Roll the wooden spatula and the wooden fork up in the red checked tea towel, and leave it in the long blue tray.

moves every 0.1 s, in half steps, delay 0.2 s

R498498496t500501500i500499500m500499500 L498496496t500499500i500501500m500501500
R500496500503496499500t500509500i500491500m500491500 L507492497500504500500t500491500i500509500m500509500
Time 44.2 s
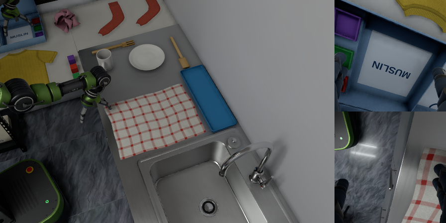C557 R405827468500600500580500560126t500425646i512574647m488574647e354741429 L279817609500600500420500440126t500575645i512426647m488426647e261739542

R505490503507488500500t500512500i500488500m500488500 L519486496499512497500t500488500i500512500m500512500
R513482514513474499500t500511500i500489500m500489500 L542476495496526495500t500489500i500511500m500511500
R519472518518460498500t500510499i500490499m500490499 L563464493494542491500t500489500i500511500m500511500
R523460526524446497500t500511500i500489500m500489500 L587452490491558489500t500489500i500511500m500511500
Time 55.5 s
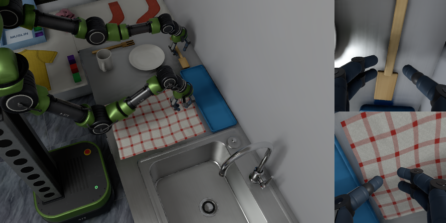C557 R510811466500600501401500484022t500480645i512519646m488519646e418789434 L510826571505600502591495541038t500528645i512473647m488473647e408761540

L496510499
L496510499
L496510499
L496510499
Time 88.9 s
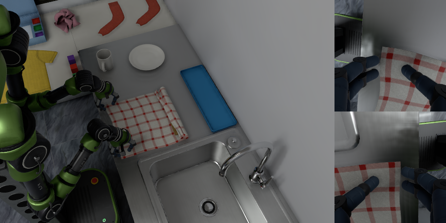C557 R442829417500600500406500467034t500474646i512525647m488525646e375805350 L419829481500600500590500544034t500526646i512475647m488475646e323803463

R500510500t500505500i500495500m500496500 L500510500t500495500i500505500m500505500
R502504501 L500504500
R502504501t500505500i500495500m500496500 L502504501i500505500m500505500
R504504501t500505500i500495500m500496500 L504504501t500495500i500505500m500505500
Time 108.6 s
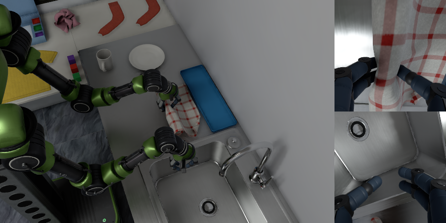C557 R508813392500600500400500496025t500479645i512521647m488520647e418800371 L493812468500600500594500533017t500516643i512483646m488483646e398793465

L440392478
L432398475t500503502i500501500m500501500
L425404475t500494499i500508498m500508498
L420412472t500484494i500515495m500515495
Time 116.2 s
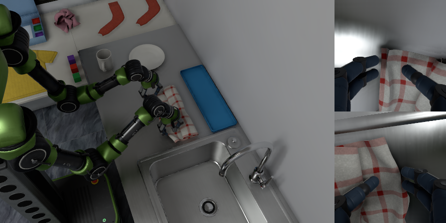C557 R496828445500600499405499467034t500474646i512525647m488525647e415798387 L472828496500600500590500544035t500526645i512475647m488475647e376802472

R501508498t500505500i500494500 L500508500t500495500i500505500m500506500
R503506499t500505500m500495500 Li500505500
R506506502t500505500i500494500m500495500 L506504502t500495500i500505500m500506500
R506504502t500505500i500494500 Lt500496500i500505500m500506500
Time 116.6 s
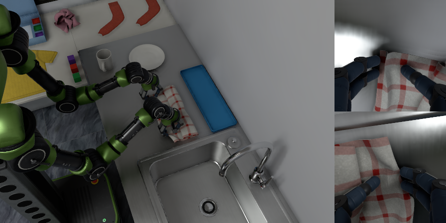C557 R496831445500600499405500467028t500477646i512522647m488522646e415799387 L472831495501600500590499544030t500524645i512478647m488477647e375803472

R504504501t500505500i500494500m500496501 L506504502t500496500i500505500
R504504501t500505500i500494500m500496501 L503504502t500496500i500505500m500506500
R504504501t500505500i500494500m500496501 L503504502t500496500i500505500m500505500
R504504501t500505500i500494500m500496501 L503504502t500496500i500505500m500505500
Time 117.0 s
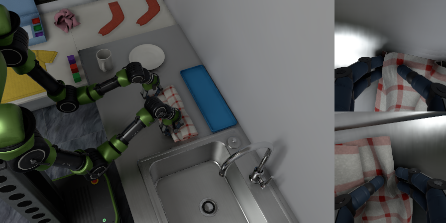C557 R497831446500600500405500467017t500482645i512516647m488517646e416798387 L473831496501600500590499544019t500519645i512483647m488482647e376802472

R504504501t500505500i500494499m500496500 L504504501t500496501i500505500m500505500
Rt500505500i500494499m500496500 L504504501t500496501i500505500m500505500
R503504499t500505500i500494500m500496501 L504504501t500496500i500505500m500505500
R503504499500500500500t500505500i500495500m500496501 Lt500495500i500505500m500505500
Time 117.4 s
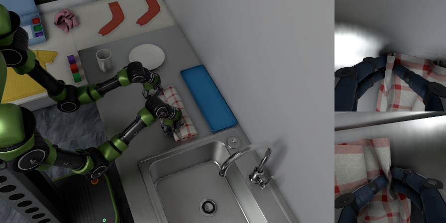C557 R498831446500600500405500467006t500488646i512509647m488512646e417798388 L474831496501600500590499544009t500514645i512489647m488487647e377802472

R503504499t500505500i500495500m500496501 L502504501t500496500i500505500m500505500
R503506499t500506499i500494499m500495500 L502504501t500496501i500506500m500506500
R504506501t500502499m500494500 L504506501t500495500i500506499m500506499
R506506499i500496499m500494500 L504504501t500496500i500507499m500507499
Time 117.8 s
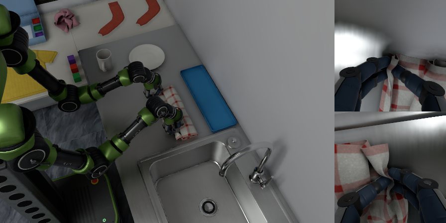C557 R499831446500600500405500467000t500492646i512506648m488507647e417797388 L475831497501600500590499544000t500509645i512493647m488492647e378802472

R504502501t500507497i500493497m500496498 L504500501t500493497i500508497m500508497
R503494499t500518491i500486493m500490494 L504494501t500484492i500515493m500515493
R502482501t500526485i500480489m500484490 L504484501t500475485i500522488m500522488
R502472501t500528483i500477487m500481489 L503472499t500474484i500523487m500524487
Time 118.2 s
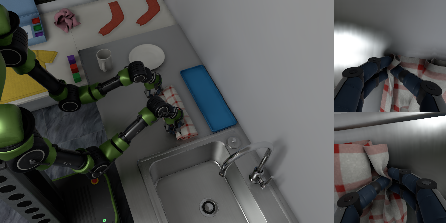C557 R500831447500600500406500467000t500490647i512505648m488504647e418797388 L476831497501600500590499544000t500508647i512494648m488493648e379802472

R499468502t500527484m500482490 L499468497m500523488
R497474501 L499472497
R497484501
R500492500
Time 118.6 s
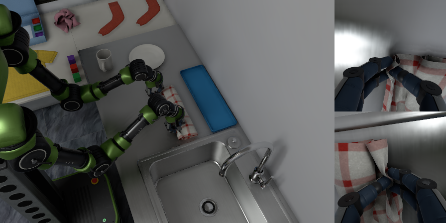C557 R500828447500600500405500467000t500493646i512505648m488503646e419797389 L477828497500600500590499544000t500506645i512495648m488494648e381801473

L498498499
hold
hold
hold
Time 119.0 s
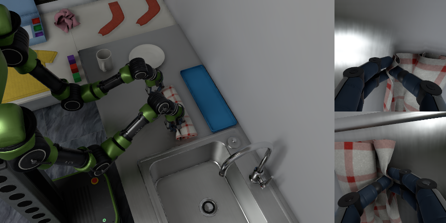C557 R500826447500600500405500467000t500493646i512505648m488503646e419796390 L477826497500600500590499544000t500506645i512495648m488494648e381801473

R500498500 L504498501
R504498501 L512494504
R513496502 L525490510
R519492504 L537484513
R529488508 L546476517
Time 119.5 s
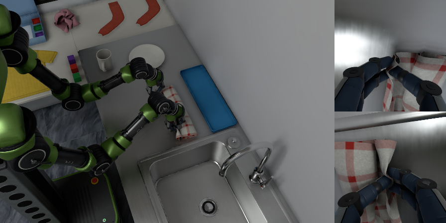C557 R501826447500600500405500467000t500493646i512505648m488503646e420796390 L478825497500600500590500544000t500506645i512495648m488494648e382800473

R535486509 L554472520
R543486512 L558476521
R544488513 L563484522
R543494515 L558500521
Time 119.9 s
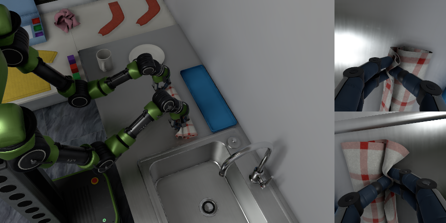C557 R506824449500600500406500467000t500493646i512505648m488503646e423794392 L487822500500600500590500544000t500506645i512495648m488494648e390797475

R537500513 L552512519
R529504510 L537520513
R518504505t500526485i500478488 L524516507t500476486i500522488m500522488
Rt500517490i500486492m500490494 L512508504t500485491i500513492m500514492
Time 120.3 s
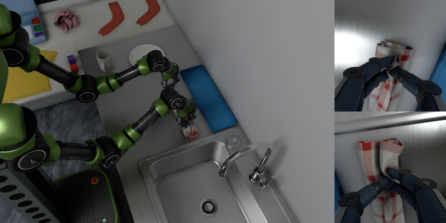C557 R514823452500600499405500467000t500493646i512505648m488503646e429789395 L497822504500600500590500545000t500506645i512495647m488494648e399791478

R501498498t500500497i500503497m500505499 Lt500502498i500497497m500498497
R498496499t500488500i500514499m500514501 L498496499t500514500i500488499m500487499
R498494499t500485501i500516500m500517502 Lt500516501i500484500m500486500
R498494499i500514501m500514502 L498494499t500515502i500486501m500487501
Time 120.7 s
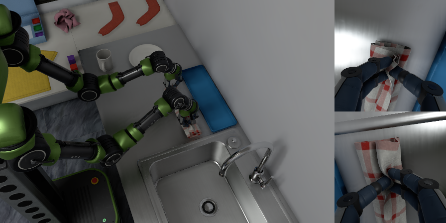C557 R516824452500600500405500467000t500492644i512506646m488506645e431788396 L499824505500600500590500544000t500507644i512493646m488492646e401790478

R498494499t500494500i500506500m500507500 L498494499t500504501i500495501m500496501
R498490499t500499500m500502500 L498488499t500508500i500491500m500492500
R498482496 L498482496t500514500i500485500m500485500
R496472485 L502474487t500522500i500477500m500477500
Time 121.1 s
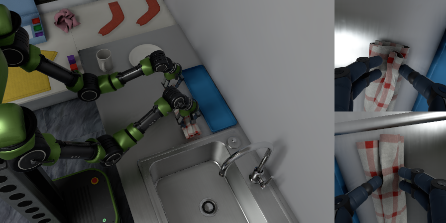C557 R516823452500600500405500467025t500478645i512520646m488521647e431788396 L499823505500600500590500544025t500522646i512480647m488480647e402790478

R496466468500504500500m500499500 L505470472500502500500t500522500i500478500m500478500
R492470438500508500500 L515474447500506500500
R488476412500512500500 L521482424500508500500
R484484389500514500500 L526490406499510502500
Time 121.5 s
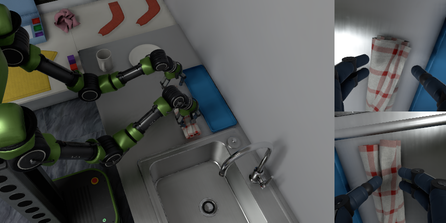C557 R515819449500600500405500468025t500479646i512520646m488520647e431788396 L500819502501600500590499544071t500545646i512457647m488457647e403789478

R482486378500516500500 L526496399499510502500
R481488373500518500500 L526498399500512500500
R481488373500518500500 L526500406500510500500
R483488374500518500500 L519498426500508500500
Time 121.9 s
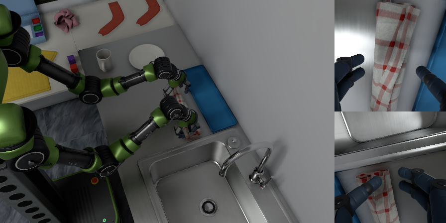C557 R513816430500600500403501477024t500479646i512520646m488520647e427793387 L505818487500600500592500539079t500549646i512453647m488453647e406787473

R481488375499518502500 L513498446498506499500
R484488379499518502500 L506498470498504499500
R483488387499516502500
R486490410500512500500
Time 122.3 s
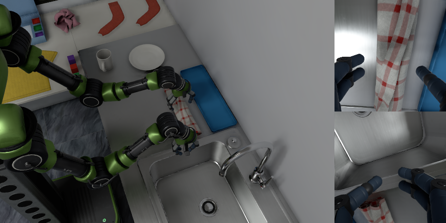C557 R510814406500600501401500489024t500479646i512520646m488520647e421799376 L509818474500600500594500534080t500549646i512453647m488453647e408785467

R488494436500508500500
R492496465
R496498485
R498498496498502499500
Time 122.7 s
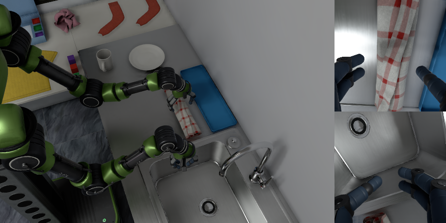C557 R508813393500600501400500495024t500479646i512520646m488520647e419800372 L509818473500600500594500533080t500549646i512453647m488453647e409785467

hold
R497498501
L497500501
L501512503
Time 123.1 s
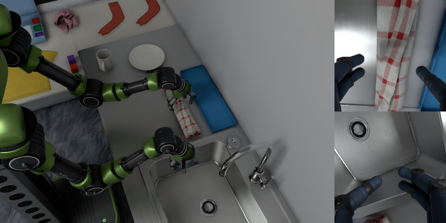C557 R508813392500600500400500496024t500479646i512520646m488520647e418801371 L509818473500600500594500533080t500549646i512453647m488453647e409785467

L503526507
L504542508
R499498502 L504550508
L501552506
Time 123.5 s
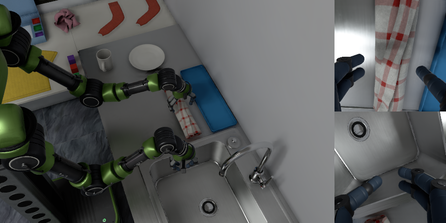C557 R508813392500600500400500496024t500479646i512520646m488520647e418801371 L509822474500600500594500533080t500549646i512453647m488453647e408785467

L498546503501500498500
L497534501
L497522501
hold
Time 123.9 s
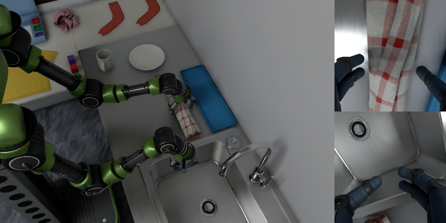C557 R508813392500600500400500496024t500479646i512520646m488520647e418800371 L510830475500600500594500533080t500549646i512453647m488453647e408786467

L497504501
L497502501
Lt500492500i500508500m500508500
Lt500488500i500512500m500512500
Lt500488500
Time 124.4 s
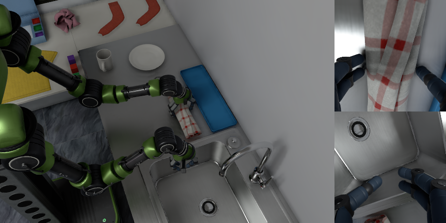C557 R508813392501600500400501496024t500479646i512520646m488520647e418800371 L510831475500600500594500533080t500549646i512453647m488453647e407786467

Lt500488500i500512500m500512500
Lt500488500i500512500m500512500
Lt500493500i500512500m500512500
Lt500495500i500505500m500505500
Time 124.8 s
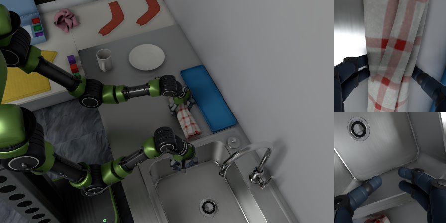C557 R508813392501600500400501496024t500479646i512520646m488520647e418800371 L510831474500600500594500533053t500534646i512464647m488464647e407786467

Lt500496500i500506500m500506500
Lt500494498i500505499m500504499
Lt500484495i500513497m500512497
Lt500476491i500520494m500518494
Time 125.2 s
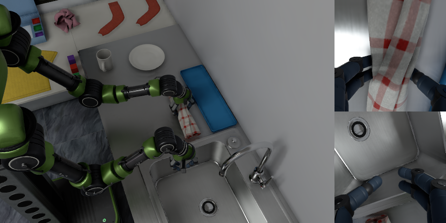C557 R508813392501600500400501496024t500479646i512520646m488520647e418800371 L510831474500600500594500533041t500529646i512470647m488472647e407786467

Lt500480493i500517495m500516495
Lt500483493i500516495m500515495
Lt500484494i500516496m500515496
L497496501
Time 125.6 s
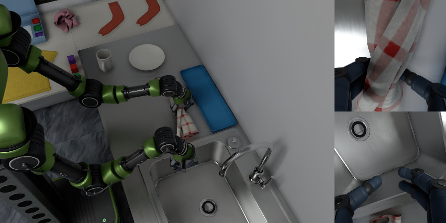C557 R508813392500600500400500496024t500479646i512520646m488520647e418800371 L510832475500600500594500533017t500515641i512480644m488481644e407786467

L497492501i500516495
L497484501t500483493i500517494m500516494
L497474501m500517494
L497464501t500482492i500518494
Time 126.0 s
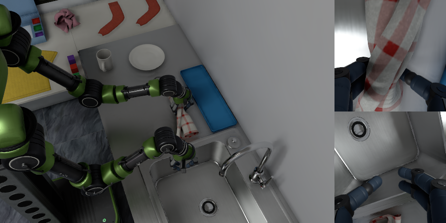C557 R508813392501600500400501496024t500479646i512520646m488520647e418800371 L510831475500600500594500533017t500515642i512480646m488481645e407787467

L498452499
L498450499
L498456499
L497470501
